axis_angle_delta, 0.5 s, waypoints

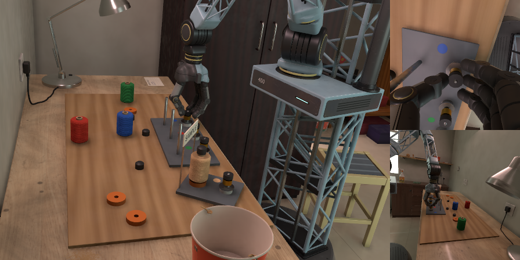R 420 -144 80, 1 0 -100, -99 14 0, 22, tips 0 -22 176, 30 17 176, 0 23 178, -30 16 177. Camera 1171 1010 623, -52 -75 -41, -85 52 11

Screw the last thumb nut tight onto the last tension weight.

position: -0.2 -0.1 -0.1; rotation: 0.00 0.01 -1.00 38.4; gripper: 2.4; thumb: 0.0 -0.2 0.0; index: 0.0 0.2 0.0; middle: 0.0 0.1 0.0; ring: 0.0 0.1 0.0
